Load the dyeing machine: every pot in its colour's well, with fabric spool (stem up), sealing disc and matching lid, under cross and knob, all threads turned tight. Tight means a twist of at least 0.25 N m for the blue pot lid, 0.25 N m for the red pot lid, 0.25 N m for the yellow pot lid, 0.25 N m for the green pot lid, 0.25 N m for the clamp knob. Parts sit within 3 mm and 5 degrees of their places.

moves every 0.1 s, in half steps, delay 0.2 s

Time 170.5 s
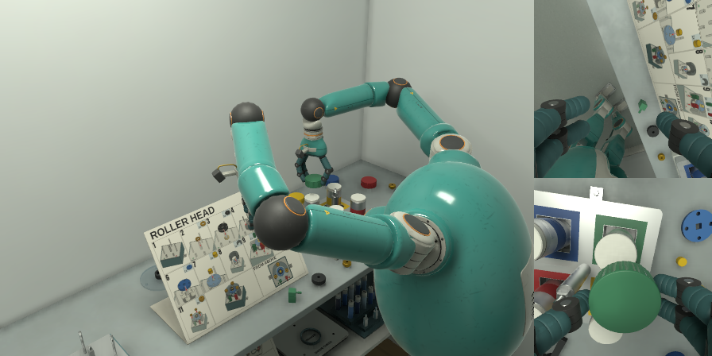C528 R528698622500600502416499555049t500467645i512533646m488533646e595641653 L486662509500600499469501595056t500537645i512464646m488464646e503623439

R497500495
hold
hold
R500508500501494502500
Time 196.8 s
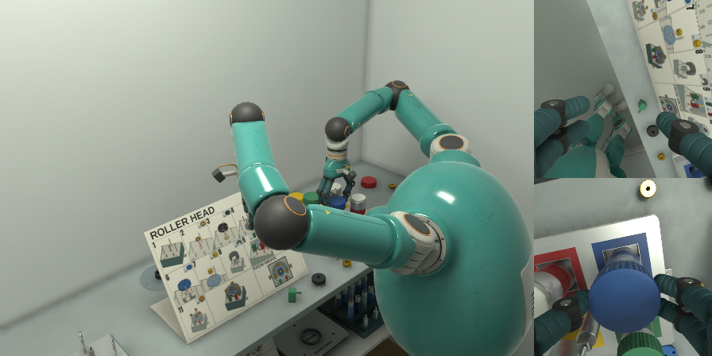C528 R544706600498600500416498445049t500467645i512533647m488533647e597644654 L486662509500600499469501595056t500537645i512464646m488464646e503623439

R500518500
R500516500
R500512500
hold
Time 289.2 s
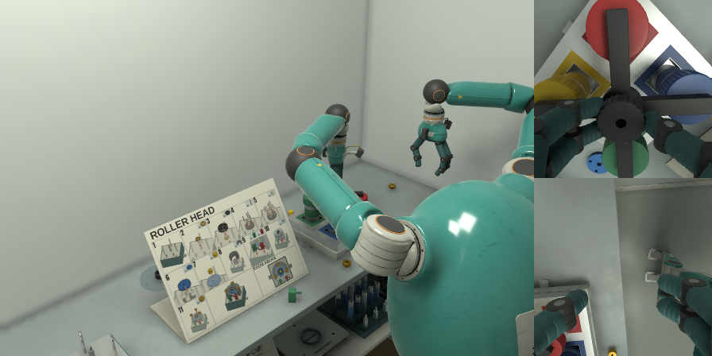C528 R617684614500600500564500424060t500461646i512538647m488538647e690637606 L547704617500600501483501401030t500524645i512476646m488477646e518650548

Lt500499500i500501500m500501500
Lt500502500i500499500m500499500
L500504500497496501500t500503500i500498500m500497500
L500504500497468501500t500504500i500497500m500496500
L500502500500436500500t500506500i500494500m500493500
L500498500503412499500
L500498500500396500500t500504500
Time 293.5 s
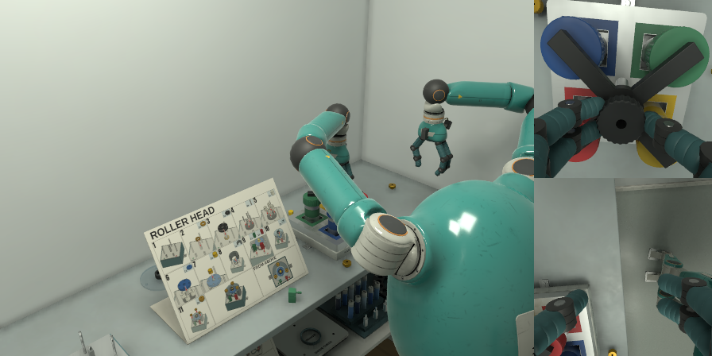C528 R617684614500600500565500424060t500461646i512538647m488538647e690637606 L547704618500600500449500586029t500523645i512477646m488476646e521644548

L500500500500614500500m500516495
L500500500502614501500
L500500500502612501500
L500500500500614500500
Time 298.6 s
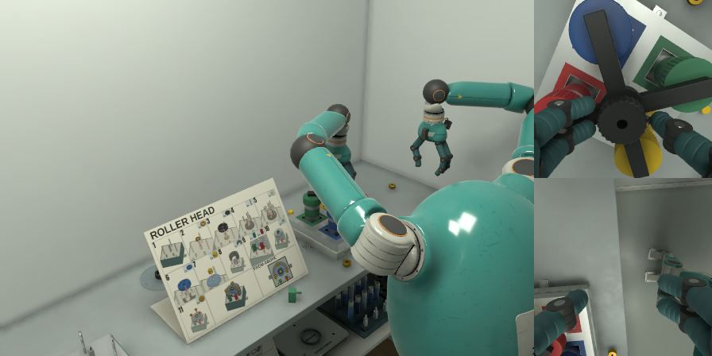C528 R617684614500600500565500424060t500461646i512538647m488538647e690637606 L547704618500600500401499517046t500532645i512469646m488469647e521641547

L500500500500448500500t500489500i500511500m500511500
Lt500494499i500505499m500505499
L500500500t500498500i500502500m500502500
L500500500500504500500t500498500i500501500m500501500
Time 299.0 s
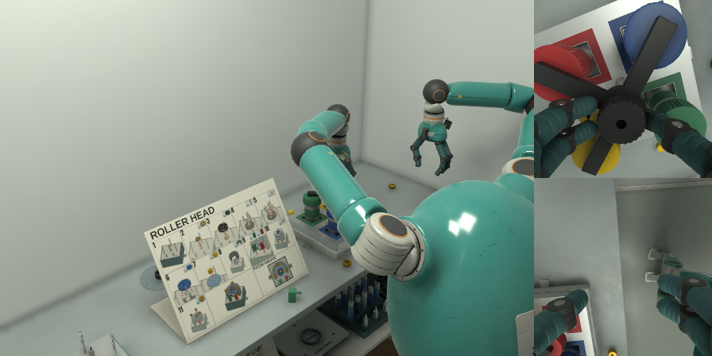C528 R617684614500600500565500424060t500461646i512538647m488538647e690637606 L547704618500600500406500465035t500526646i512474646m488474647e522640547

L500500500500532500500t500487497i500509498m500509498
L502500501500564500500t500478492i500516495m500517495
L502500501500590500500t500474489i500520493m500520493
L502500501500606500500t500476490i500517494m500518494
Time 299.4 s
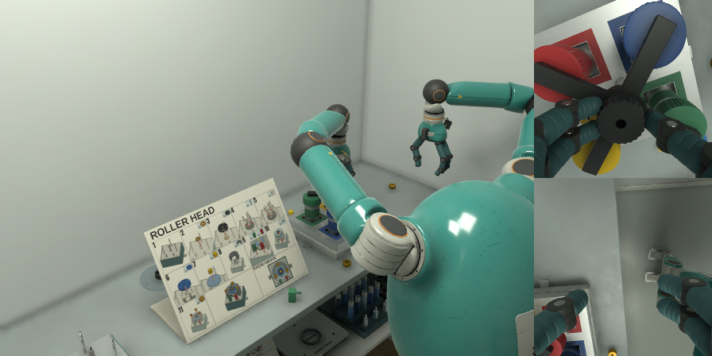C528 R617684614500600500565500424060t500461646i512538647m488538647e690637606 L547704618500600501402500481031t500525645i512476646m488476646e521640547

L502500501500614500500i500517495
L502500501499614502500t500478491i500516495
L502498501499614502500m500517495
L502498501500614500500t500479492
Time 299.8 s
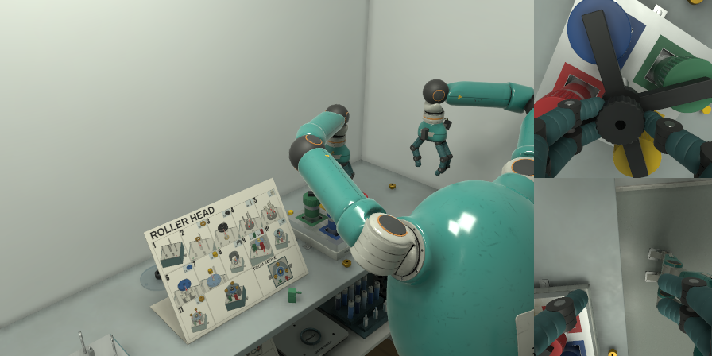C528 R617684614500600500565500424060t500461646i512538647m488538647e690637606 L547704618500600500417500556030t500524645i512477646m488477646e521643547

L502500501500614500500i500515496
L503500499502612501500
L501500498502612501500
L501500498500614500500m500516495
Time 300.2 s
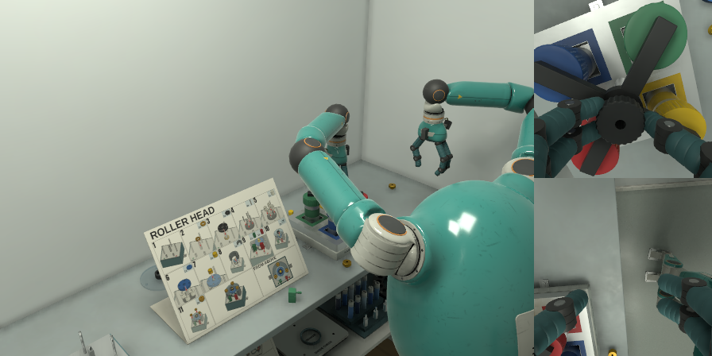C528 R617684614500600500565500424060t500461646i512538647m488538647e690637606 L548704618500600500488500599030t500524645i512477646m488477646e521645548

L501500498500614500500t500480492
L501500498500614500500m500515495
L500500500502614501500t500480493i500514496
L500500500500614500500
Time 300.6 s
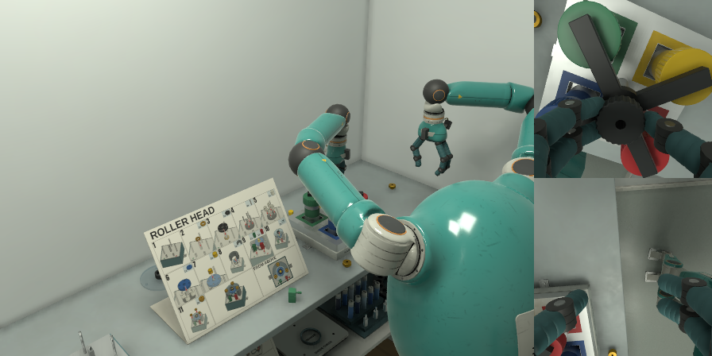C528 R617684614500600500564500424060t500461646i512538647m488538647e690637606 L548704618500600500566500575030t500524645i512477646m488477646e520647548

L498500499500614500500
L498500499500612500500
L498500499500612500500
L498500499500614500500
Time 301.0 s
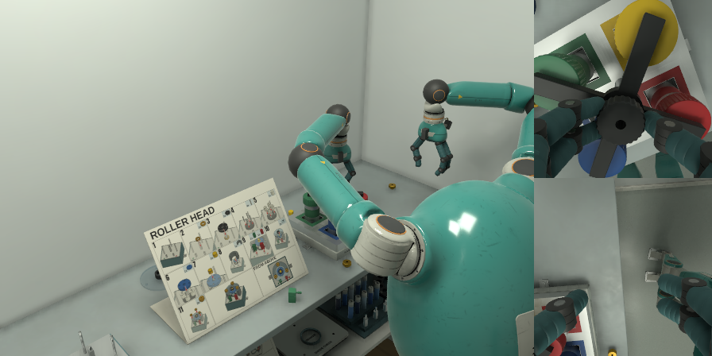C528 R617684614500600500564500424060t500461646i512538647m488538647e690637606 L548704618500600500600500499030t500524645i512477646m488477646e520648548

L497500501502614501500
L497500501500614500500
L497500501500614500500
L497500501500612500500t500481493i500513496m500514496
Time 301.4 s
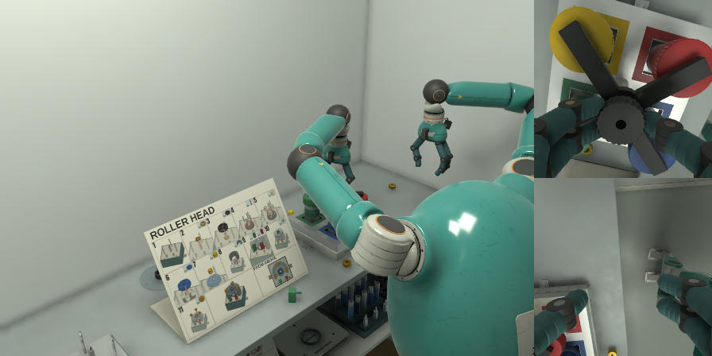C528 R617684614500600500565500424060t500461646i512538647m488538647e690637606 L548704617500600500565500424030t500524645i512477646m488477646e519650548

L497500501500602500500
L499500502500588500500
L499500502500554500500
L499500502500520500500
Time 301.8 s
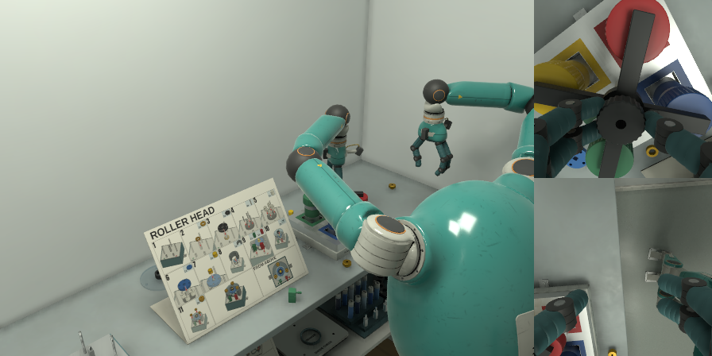C528 R617684614500600500565500424060t500461646i512538647m488538647e690637606 L548704617500600500492500400030t500524645i512477646m488477646e519651548

hold
hold
Lt500486495i500510497m500511497
Lt500495499i500503499m500504499
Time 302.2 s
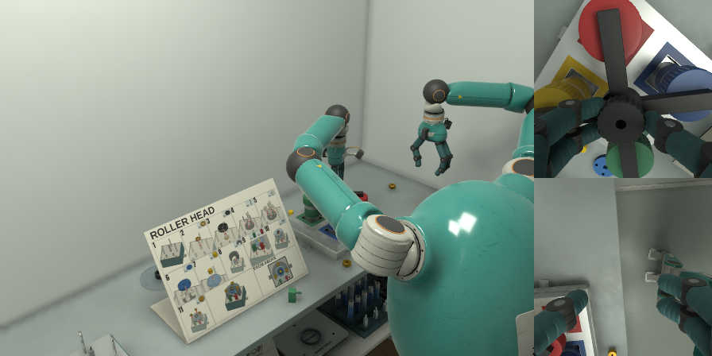C528 R617684614500600500565500424060t500461646i512538647m488538647e690637606 L548704617500600500476500403031t500525645i512477646m488477646e519651548

Lt500501500i500499500m500499500
L499500502500494500500t500502500i500498500m500498500
L500500500500466500500t500503500i500497500m500496500
L500500500500434500500t500503500i500496500m500496500
L502500501500410500500t500505500i500493500m500494500
L502500501500394500500e503488499
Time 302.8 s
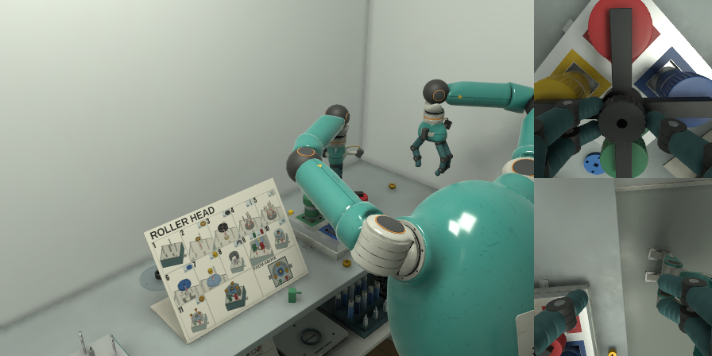C528 R617684614500600500564500424060t500461646i512538647m488538647e690637606 L548704618500600500501500400037t500528646i512474646m488474646e519651548

L503500499500388500500i500496500
L500500500500386500500
L500500500501386498500m500499500
L502500501500386500500
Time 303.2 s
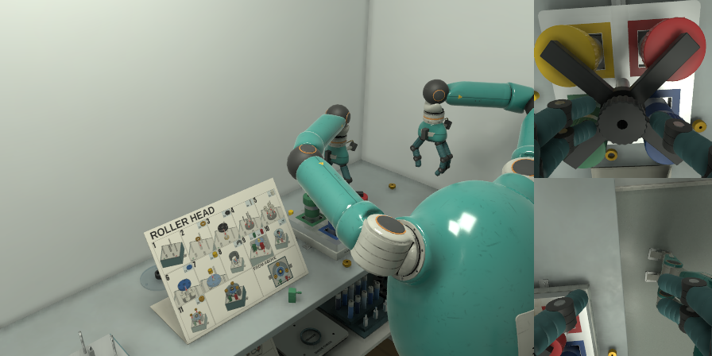C528 R617684614500600500565500424060t500461646i512538647m488538647e690637606 L548704618500600500573500432046t500532646i512469646m488469646e519649548

L502500501500388500500
L502500501500386500500
L499500502501386498500
L499500502501388498500
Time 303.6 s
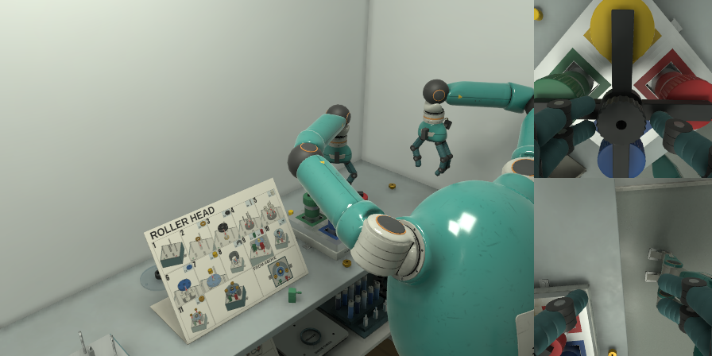C528 R617684614500600500565500424060t500461646i512538647m488538647e690637606 L548704618500600500599500511046t500532646i512469646m488469646e520648548

L499498502500386500500
L500498500500386500500
L500500500500386500500
L497502501500388500500
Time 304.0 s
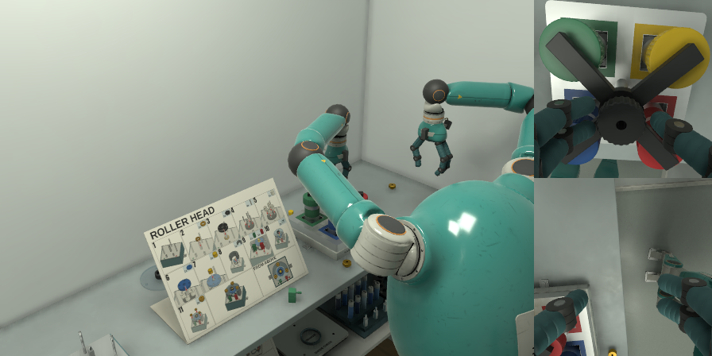C528 R617684614500600500564500424060t500461646i512538647m488538647e690637606 L548704618500600501557500582047t500532646i512469646m488469646e520646548

L499500502500388500500
L500500500500388500500
L500500500501386498500
L498500499501386498500
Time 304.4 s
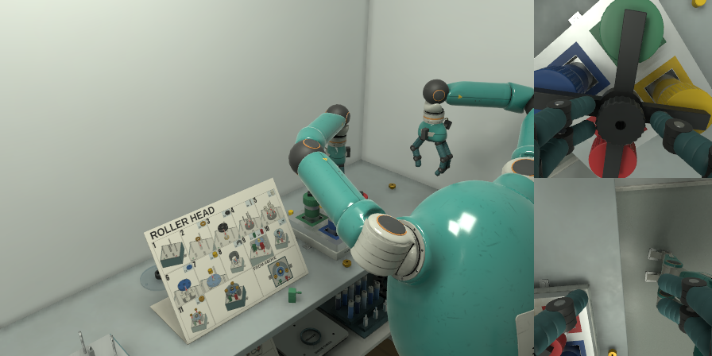C528 R617684614500600500564500424060t500461646i512538647m488538647e690637606 L548704618499600500477500597047t500532646i512469646m488469646e521645548

L498500499498386499500e507486497
L500500500498386499500
L501498498500388500500
L499502497500390500500
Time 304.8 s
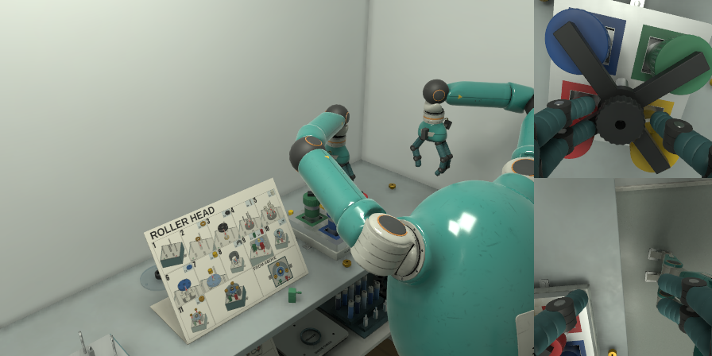C528 R617684614500600500565500424060t500461646i512538647m488538647e690637606 L547704618500600500411500546047t500532646i512469646m488469646e522642547

L498500499500396500500
L501500498500410500500t500496500i500504500m500504500
L501498498500446500500t500489500i500511500m500511500
L500500500t500493498i500505499m500505499
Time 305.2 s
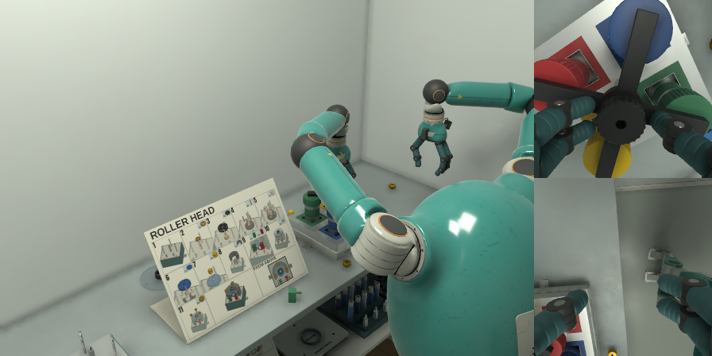C528 R617684614500600500565500424060t500461646i512538647m488538647e690637606 L547704618499600500404500472046t500532646i512469646m488469646e522640547

Lt500498500i500502500m500502500
L502500501500506500500t500498500i500501500m500501500
L502500501500532500500t500488497i500509498m500509498
L500500500500564500500t500478492i500516495m500516495
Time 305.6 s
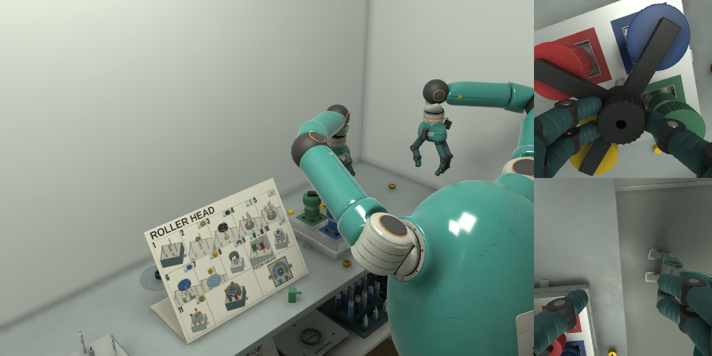C528 R617684614500600500565500424060t500461646i512538647m488538647e690637606 L547704618500600500406500466035t500526645i512474646m488475646e522640547

L500500500500590500500t500474489i500520494m500519494
L500500500500606500500t500476490i500518494m500517495
L502500501500614500500t500477491
L500500500500614500500t500478491m500515495
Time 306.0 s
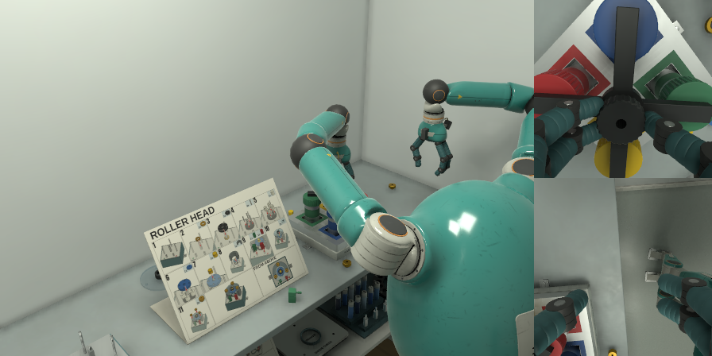C528 R617684614500600500564500424060t500461646i512538647m488538647e690637606 L547704618500600500404500527029t500523645i512476646m488478646e521642547

L500500500500612500500i500517495
L500500500502614501500t500479492
L500500500502614501500m500514495
L500500500501614503500t500480492i500516495
